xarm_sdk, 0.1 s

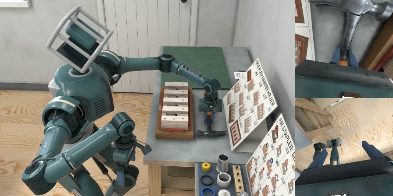R 344 -338 1042, 0 0 -100, 0 -100 0, 110. L 578 223 878, 0 5 -100, -98 -17 0, 22. Base. Camera 653 -1086 1899, -24 79 -56, 96 27 -3
right.set_servo_cartesian([344.3, -338.0, 1042.2, 180.0, 0.1, 0.0])
right.set_gripper_position(850)
left.set_servo_cartesian([578.3, 223.1, 877.9, -179.8, 2.7, -80.0])
left.set_gripper_position(173)
base.move(0.0, 0.0, 0.0)

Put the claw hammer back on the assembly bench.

right.set_servo_cartesian([343.7, -338.4, 1042.1, 180.0, 0.0, 0.0])
left.set_servo_cartesian([578.4, 222.6, 875.6, -179.8, 2.3, -80.0])
left.set_gripper_position(0)
base.move(-0.3, 0.0, 0.0)
